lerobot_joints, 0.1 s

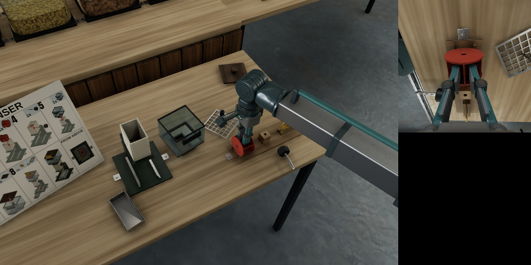R joints -17 89 161 141 1 -91 -71, 767 230 858, -4 0 -100, 100 -2 -4, 15. Torso joints 613. Base. Camera 263 692 1750, 53 -30 -79, -49 -87 1
{"j1.pos": -17.5, "j2.pos": 88.7, "j3.pos": 160.9, "j4.pos": 140.8, "j5.pos": 1.0, "j6.pos": -90.9, "j7.pos": -71.4, "grip.pos": 16, "t1.pos": 612.7, "forward.pos": 0.0, "left.pos": 0.0, "turn_left.pos": 0.0}

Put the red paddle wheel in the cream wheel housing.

{"j1.pos": -17.5, "j2.pos": 88.3, "j3.pos": 160.6, "j4.pos": 140.5, "j5.pos": 1.0, "j6.pos": -90.5, "j7.pos": -71.4, "grip.pos": 16, "t1.pos": 612.8, "forward.pos": 0.0, "left.pos": -0.2, "turn_left.pos": 0.0}
